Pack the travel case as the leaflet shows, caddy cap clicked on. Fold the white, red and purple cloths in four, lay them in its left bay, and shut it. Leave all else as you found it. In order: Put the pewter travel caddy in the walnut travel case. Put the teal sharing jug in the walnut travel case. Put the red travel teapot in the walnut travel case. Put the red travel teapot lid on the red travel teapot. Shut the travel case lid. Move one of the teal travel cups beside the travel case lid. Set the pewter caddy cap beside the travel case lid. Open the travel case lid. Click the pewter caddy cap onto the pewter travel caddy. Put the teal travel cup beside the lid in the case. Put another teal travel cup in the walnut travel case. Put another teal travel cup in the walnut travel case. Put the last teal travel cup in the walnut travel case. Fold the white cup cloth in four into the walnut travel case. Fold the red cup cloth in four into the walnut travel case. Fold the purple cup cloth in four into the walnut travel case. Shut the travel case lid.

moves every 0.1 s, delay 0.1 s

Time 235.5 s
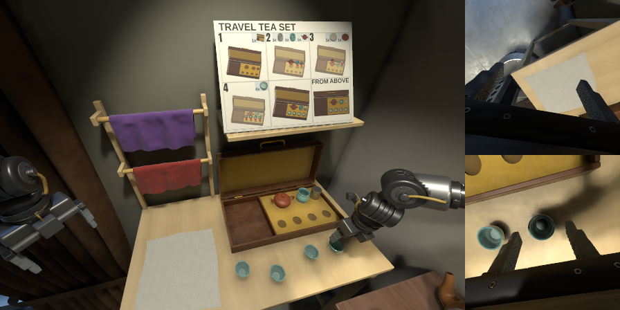C535 R597651334496598517597500523066e646557292 L398605305500600500545500589110e361514260 E486535

R499520503
R499520504
R499516503
R499511502
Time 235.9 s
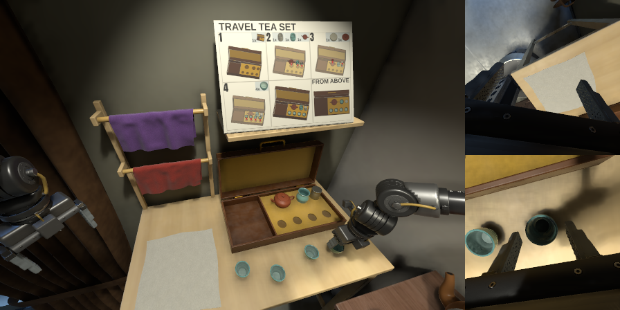C535 R597659334496599517597500523066e645559294 L398605305500600500545500589110e361514260 E486535

R500509501
R500508501
hold
R499502501
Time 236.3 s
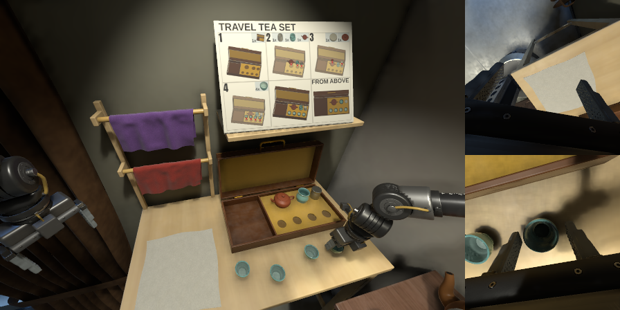C535 R597663335496598517597500523066e644560296 L398605305500600500545500589110e361514260 E486535

hold
hold
hold
R500499500500500500497
hold
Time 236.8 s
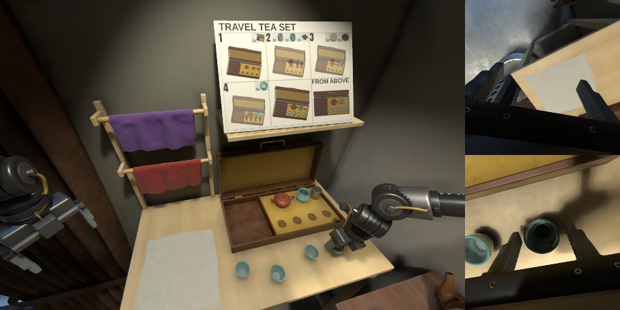C535 R597663335496598517597500523066e644560296 L398605305500600500545500589110e361514260 E486535

hold
R500500499500500500497
hold
R500500500500500500497
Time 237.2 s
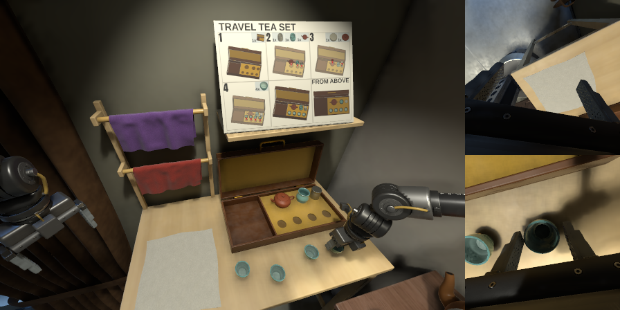C535 R597663335496598517597500523060e644560296 L398605305500600500545500589110e361514260 E486535

R500500500
R500500500500500500497
hold
R500500500500500500497
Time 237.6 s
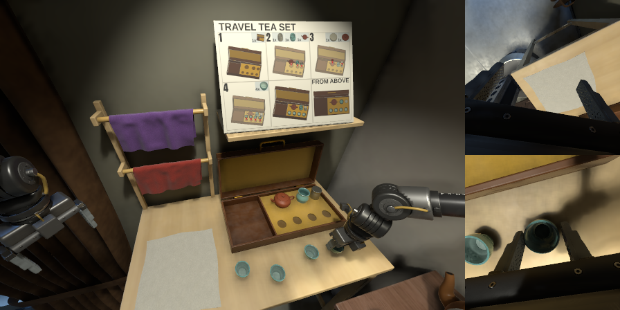C535 R597663335496598517597500523054e644560296 L398605305500600500545500589110e361514260 E486535

hold
R500500500500500500497
hold
R500500500500500500497
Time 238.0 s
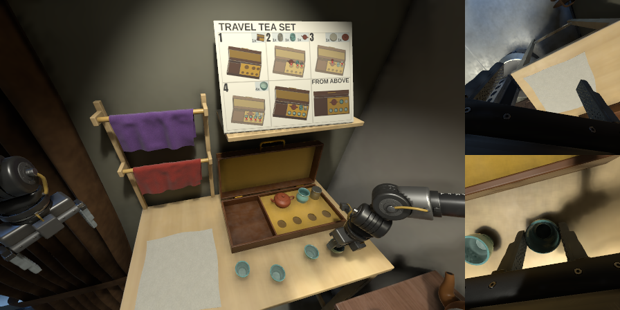C535 R597663335496598517597500523047e644560296 L398605305500600500545500589110e361514260 E486535

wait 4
R500494500
R500487501
R499484501
R499484501
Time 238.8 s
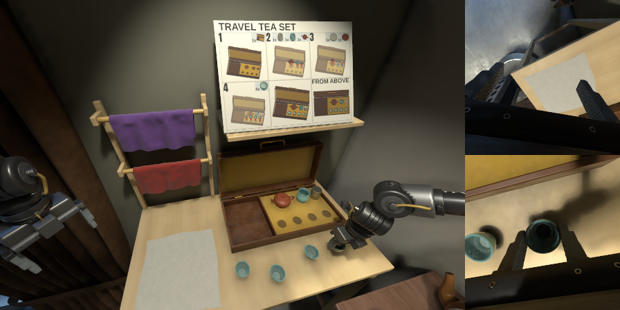C535 R597660335496598517597500523047e644559295 L398605305500600500545500589110e361514260 E486535

R499480506
R499476511e500490503
R504480523
R510487533
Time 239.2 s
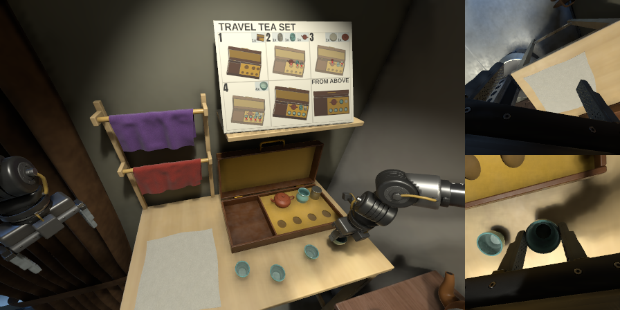C535 R596651339495598517597500523047e645557295 L398605305500600500545500589110e361514260 E486535

R513492538
R513493540
R510496536
R506500533
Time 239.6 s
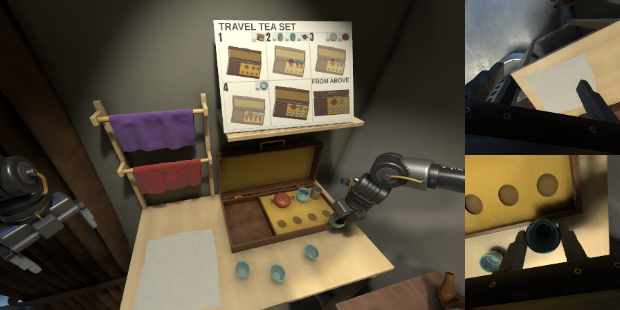C535 R602648354496599516597501523047e642555300 L398605305500600500545500589110e361514260 E486535

R503503530
R502504528
R501507521
R500510512e492500511
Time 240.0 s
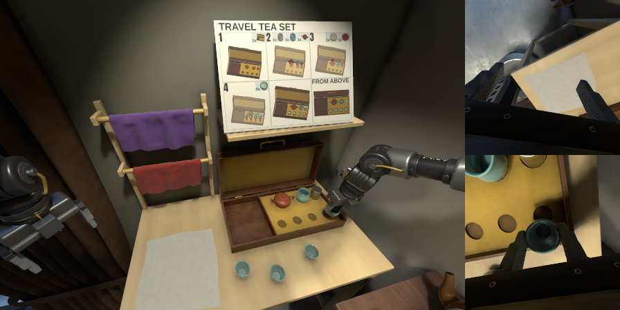C535 R603649366496599516597501523047e637555307 L398605305500600500545500589110e362514260 E486535

R499511507
R498510506
R499507503
hold
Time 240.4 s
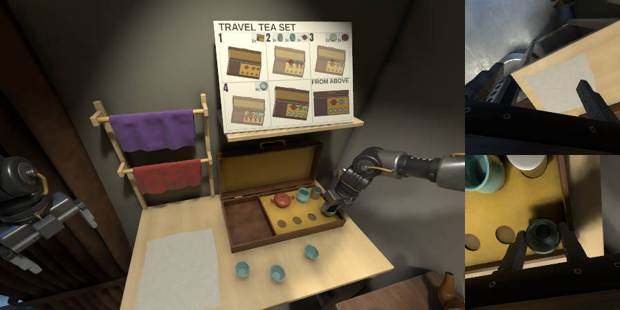C535 R602654369496599517597500523047e633556312 L398605305500600500545500589110e361514260 E486535

hold
hold
hold
hold
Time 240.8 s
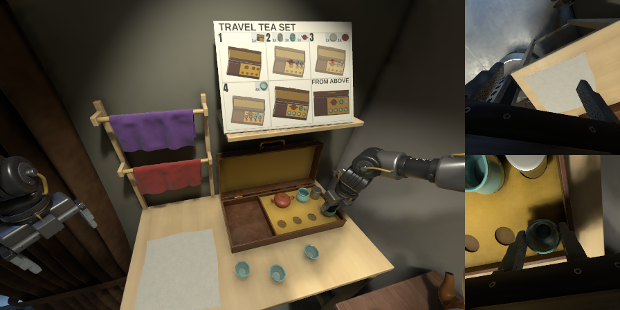C535 R602654369496598517597500523047e633556312 L398605305500600500545500589110e361514260 E486535

R499501500
R499502500
R499503500
R500503500
R500503500
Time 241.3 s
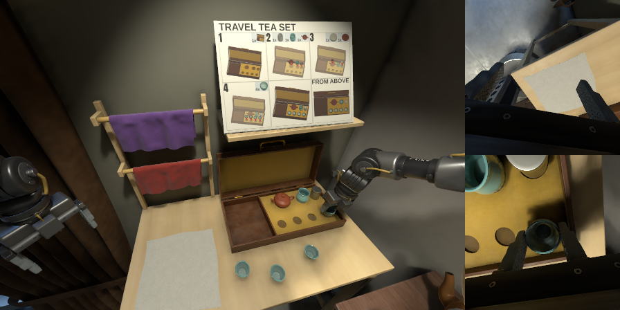C535 R602655369496598517597500523047e633556312 L398605305500600500545500589110e361514260 E486535

R500503500
R500504500
R500504500
R500504500
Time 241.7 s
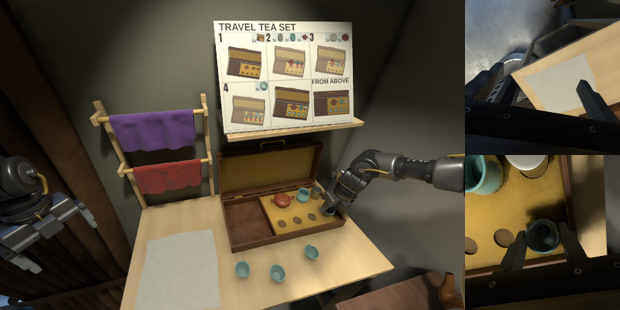C535 R602656369496598517597500523047e633557312 L398605305500600500545500589110e361514260 E486535

R500503500
hold
hold
R500501500500500500508
hold
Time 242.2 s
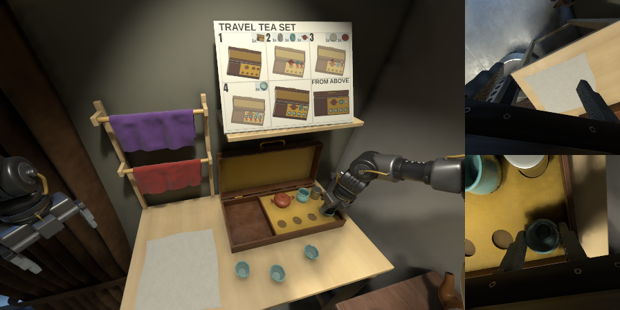C535 R602657370496598517597500523047e632558313 L398605305500600500545500589110e361514260 E486535

hold
R500500500
hold
hold
R500497499
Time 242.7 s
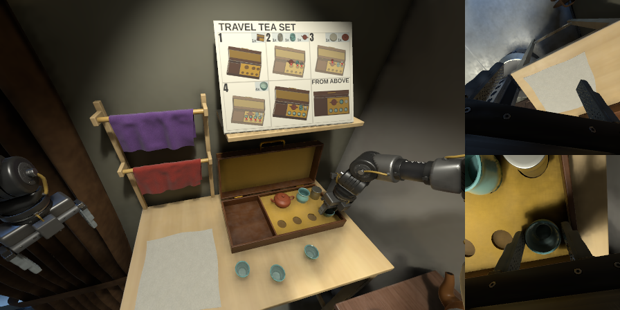C535 R602658369496598517597500523055e632558313 L398605305500600500545500589110e361514260 E486535

R500494499
R500492499
R500491498
R501487496
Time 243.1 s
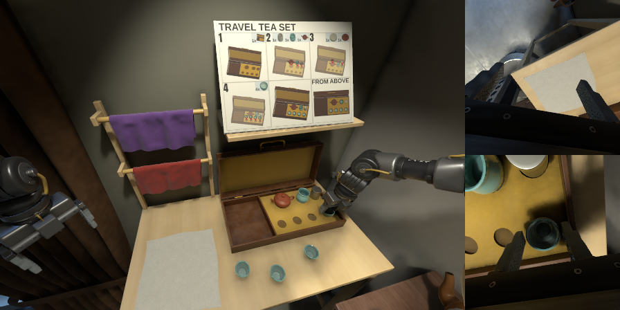C535 R602655369496598517597500523055e633557312 L398605305500600500545500589110e361514260 E486535

R501483495
R501487496
hold
hold
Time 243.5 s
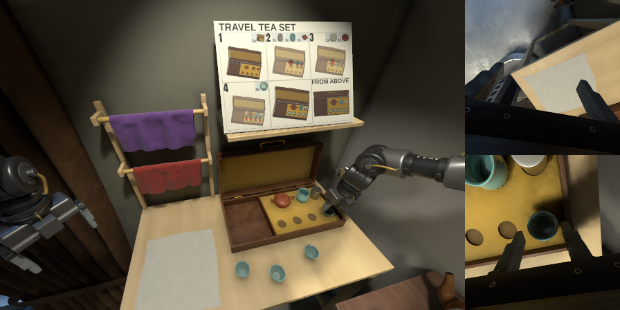C535 R602650368496598517597500523055e635555310 L398605305500600500545500589110e361514260 E486535

hold
R500500500
R499499498500499500511
R491498489500498500500
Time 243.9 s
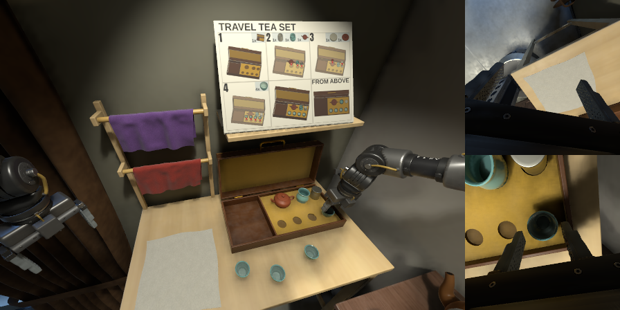C535 R602650367496599517597500523055e635555309 L398605305500600500545500589110e361514260 E486535

R483497479500496500500
R478496474500495500500
R478496473500495500500
R478497473500496500500e502497497 Le500501500
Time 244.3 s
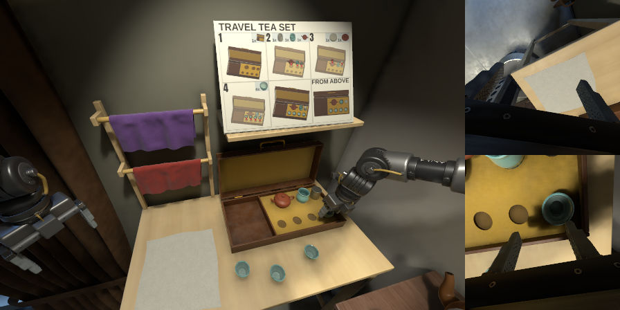C535 R596649359495598517596500528066e637555308 L398605305500600500545500589110e361514260 E486535

R477498473500495500500
R474499471500494500500
R472502467499493500500
R471504465499493500500
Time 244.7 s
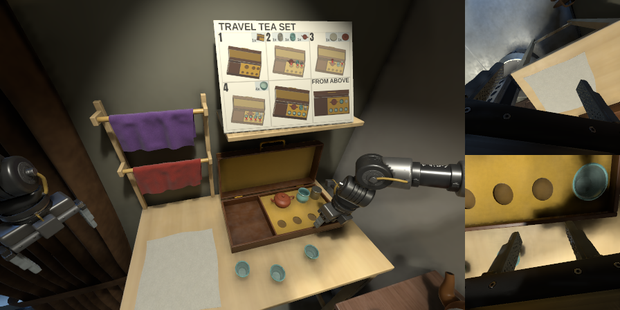C535 R586648348494598517594500535066e637554307 L398605305500600500545500589110e361514260 E486535

R471504465500493501500
R471504466500493501500
R472505468499493500500e487503517
R482509477499495500500e490504513
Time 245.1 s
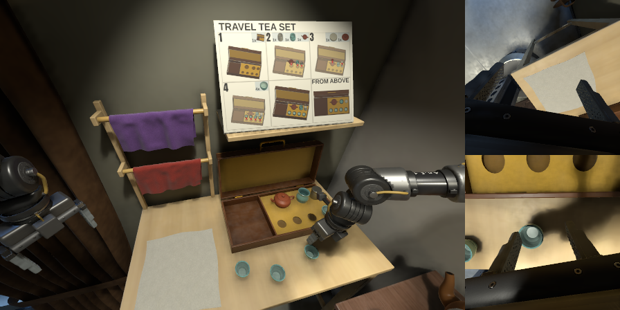C535 R574650334492598516590500545066e635556310 L398605305500600500545500589110e361514260 E486535

R493512488e494505505
R500515493
R501514495
R501509497
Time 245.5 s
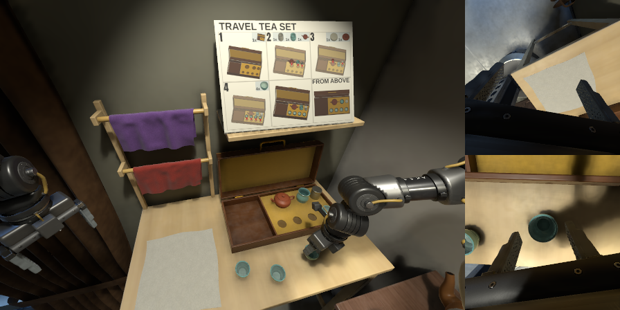C535 R571655328492599515588500547066e632558313 L398605305500600500545500589110e362514260 E486535

hold
hold
hold
hold
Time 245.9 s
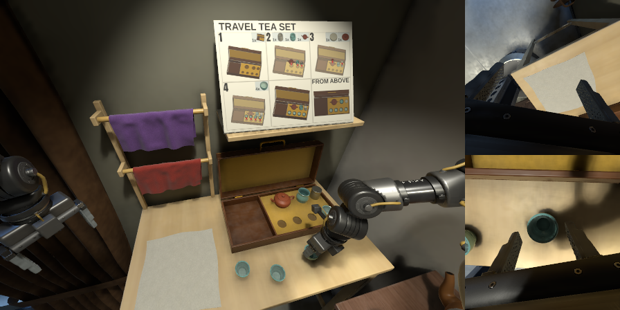C535 R571656328492599515588500547066e632559313 L398605305500600500545500589110e362514260 E486535

R501504500
R500508501
R500510501
R499510502
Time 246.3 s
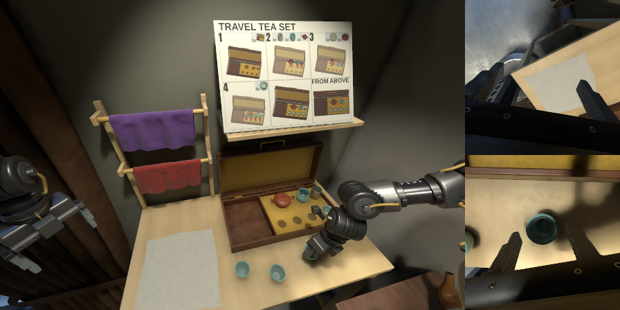C535 R571658328492599515588500547066e631560313 L398605305500600500545500589110e361514260 E486535

R500510502
R500509501
R500505501
R500502500
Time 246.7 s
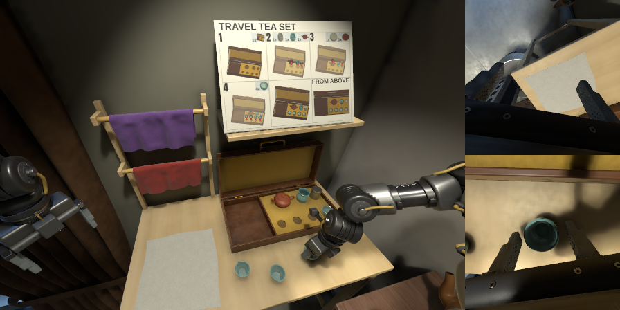C535 R571662329492599515588500547066e631562314 L398605305500600500545500589110e361514260 E486535

hold
hold
R500500500500500500497
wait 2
R500500500500500500497
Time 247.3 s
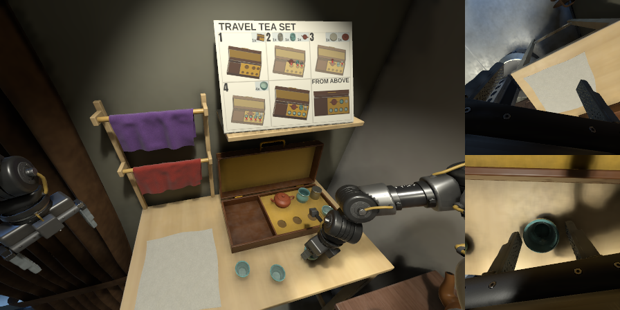C535 R571663329492599515588500547063e631563314 L398605305500600500545500589110e361514260 E486535

hold
R499500500500500500497
hold
R500499500500500500497
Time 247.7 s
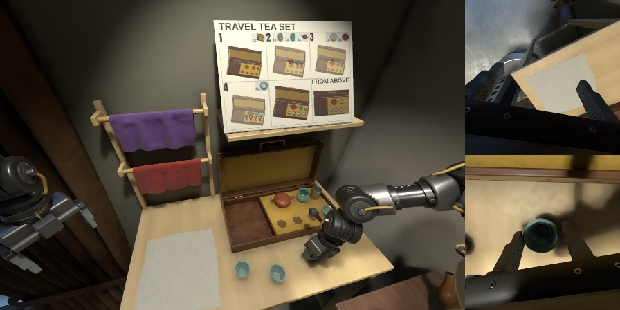C535 R571663329492599515588500547057e630563314 L398605305500600500545500589110e361514260 E486535

hold
R500500499500500500497
hold
R500500500500500500497
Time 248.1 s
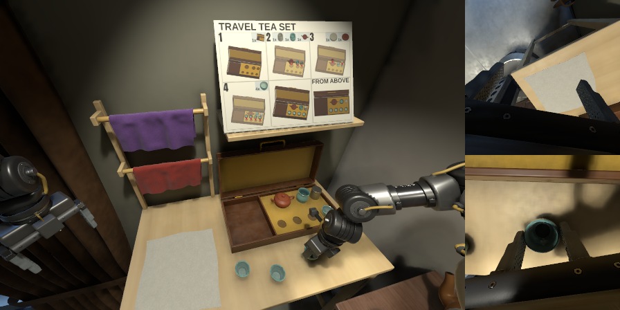C535 R571662329492599515588500547051e630563314 L398605305500600500545500589110e361514260 E486535

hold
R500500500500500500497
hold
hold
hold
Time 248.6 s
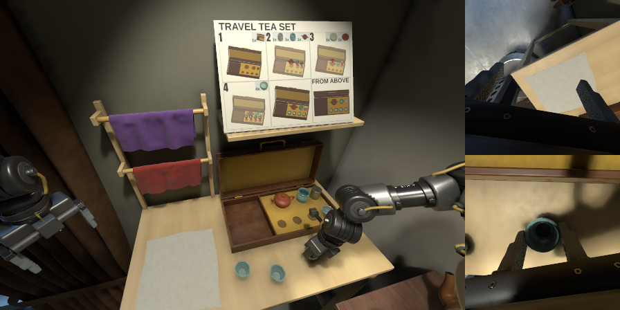C535 R571663329492599515588500547048e630563314 L398605305500600500545500589110e361514260 E486535

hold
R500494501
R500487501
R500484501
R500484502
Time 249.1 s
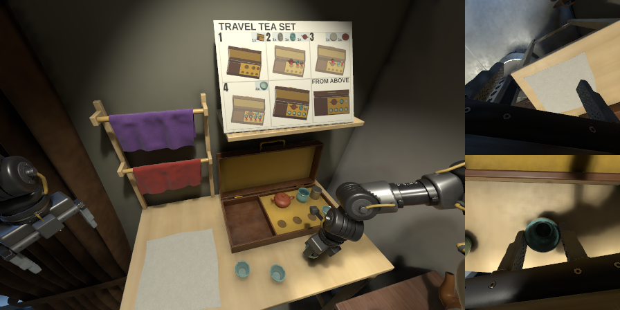C535 R571659329492599515588500547048e631562314 L398605305500600500545500589110e361514260 E486535

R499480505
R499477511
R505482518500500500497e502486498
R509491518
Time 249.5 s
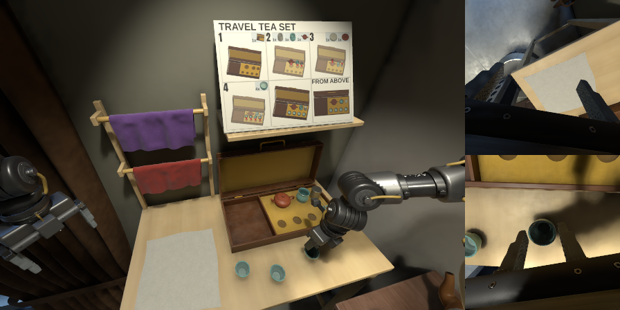C535 R571651332491598515588500547045e632558314 L398605305500600500545500589110e361514260 E486535

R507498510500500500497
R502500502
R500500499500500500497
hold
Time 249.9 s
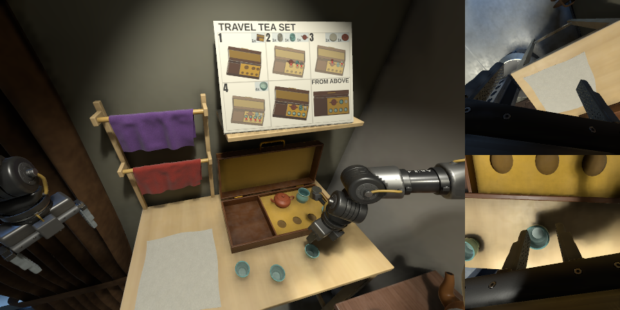C535 R573650336491598515588501547036e632555312 L398605305500600500545500589110e361514260 E486535

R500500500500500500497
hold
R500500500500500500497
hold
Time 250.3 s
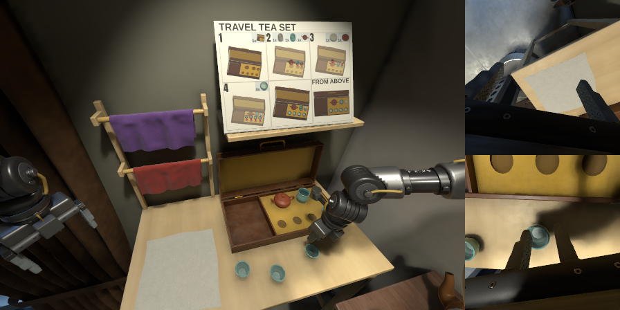C535 R573650336491598515588501547030e633555312 L398605305500600500545500589110e361514260 E486535

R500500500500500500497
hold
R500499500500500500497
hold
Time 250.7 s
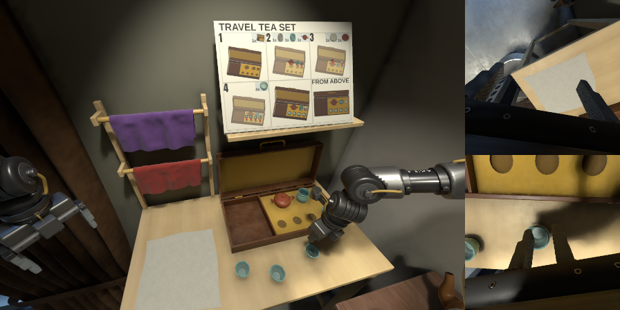C535 R573650336491599515588501547024e633555312 L398605305500600500545500589110e361514260 E486535

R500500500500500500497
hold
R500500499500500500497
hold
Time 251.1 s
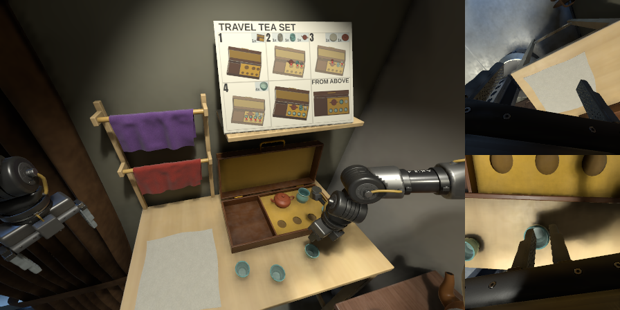C535 R573650336491599515588501547018e633555312 L398605305500600500545500589110e361514260 E486535

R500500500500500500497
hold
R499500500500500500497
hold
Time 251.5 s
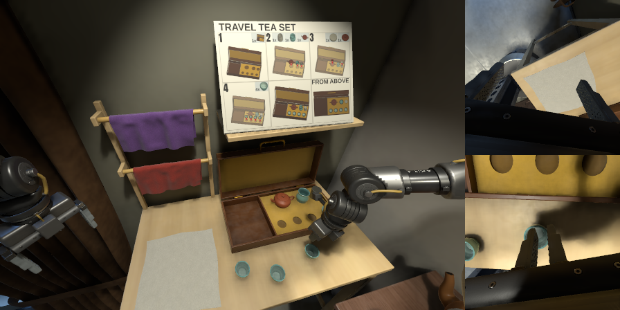C535 R573650336491599515588501547012e633555312 L398605305500600500545500589110e361514260 E486535

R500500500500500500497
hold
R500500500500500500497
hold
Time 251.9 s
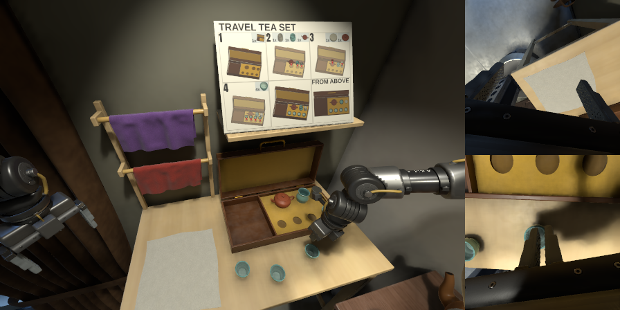C535 R573650336491599515588501547002e633555312 L398605305500600500545500589110e361514260 E486535

hold
R499501495500500500540
R499503490500500500540
R499504488500500500540
R498504488500500500540
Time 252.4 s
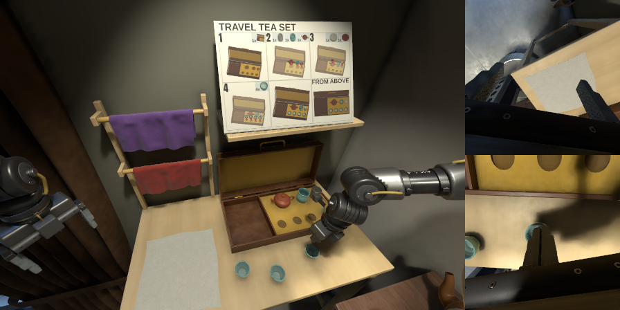C535 R573651334491599515588501547005e633556312 L398605305500600500545500589110e361514260 E486535

R498505488500500500540
R498506489500500500532
R498508494
R499511499
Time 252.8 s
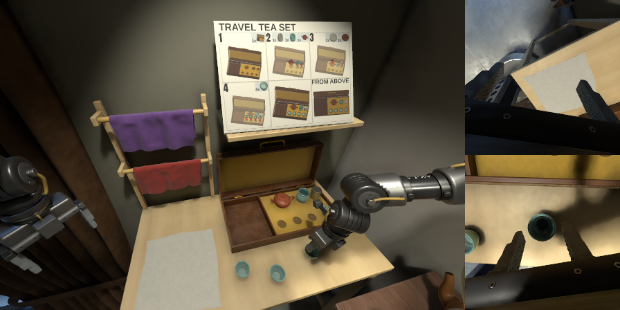C535 R572653329491599515588501547063e633558312 L398605305500600500545500589110e361514260 E486535

R499513501
R499513502
R499511502
R499509502
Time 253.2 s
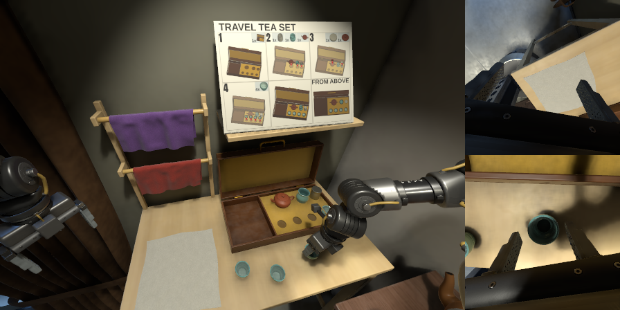C535 R572658329492599515588500547066e632560313 L398605305500600500545500589110e361514260 E486535

R499508501
R500507501
R500507501
R500507501
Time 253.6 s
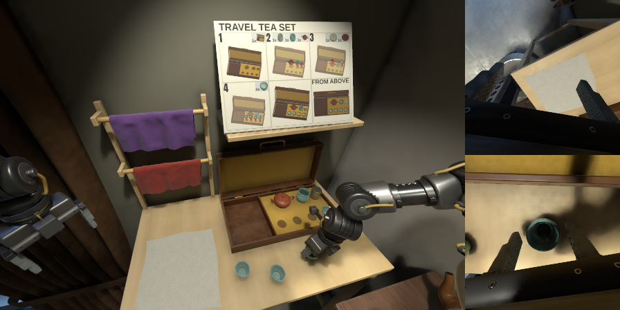C535 R571661330491599515588501547066e631562314 L398605305500600500545500589110e361514260 E486535

R499505501
hold
hold
hold
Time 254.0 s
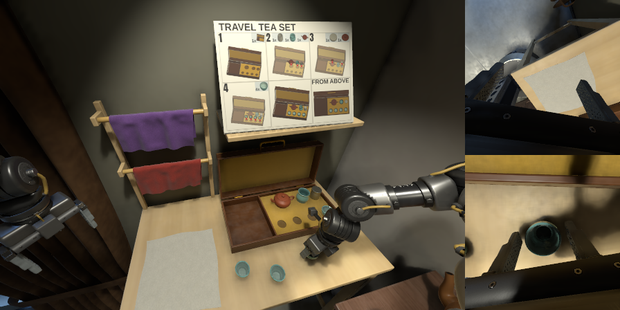C535 R571663330491599515588501547066e630563314 L398605305500600500545500589110e361514260 E486535

R500500499500500500496
hold
R500500500500500500496
hold
R500500500500500500496
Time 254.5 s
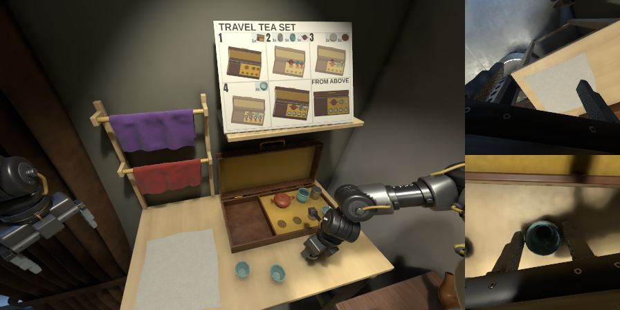C535 R571663330491599515588501547058e630563314 L398605305500600500545500589110e361514260 E486535

hold
R500500500500500499496
hold
R500499500500500500496
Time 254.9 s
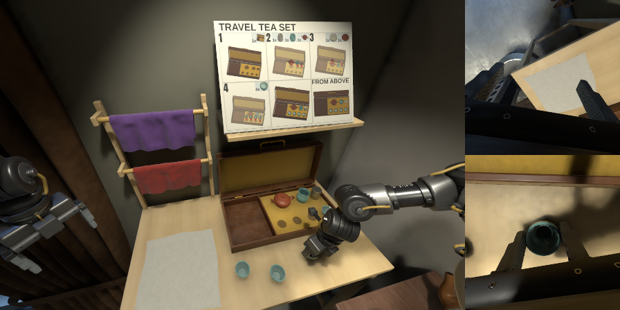C535 R571663330492599515588500547050e630564315 L398605305500600500545500589110e361514260 E486535

hold
R500500500501500500496
R500500500
R500500499500500500500
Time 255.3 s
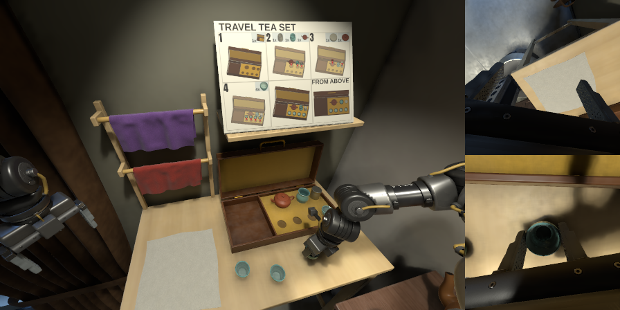C535 R571663330492599515588500547047e630563315 L398605305500600500545500589110e361514260 E486535

hold
hold
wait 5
R500498500
R500496500
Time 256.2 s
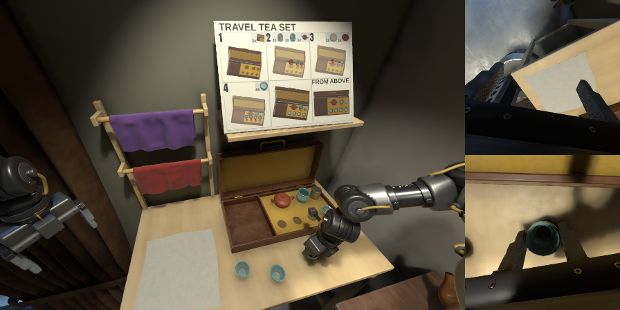C535 R571663330492599515588500547047e630564314 L398605305500600500545500589110e361514260 E486535

R500494500
R500493500
R500495500
hold
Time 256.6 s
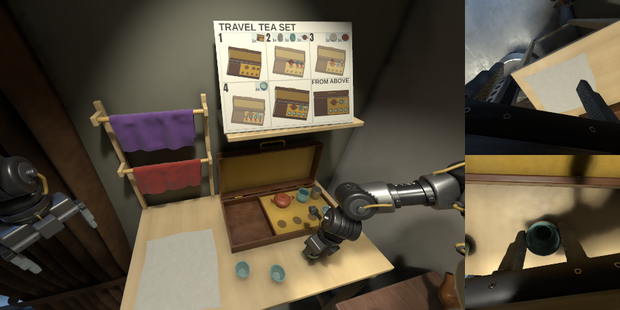C535 R571661330492598515588500547047e630562314 L398605305500600500545500589110e361514260 E486535

hold
R500495501
R500490502e501491501
R499487502
R499487503
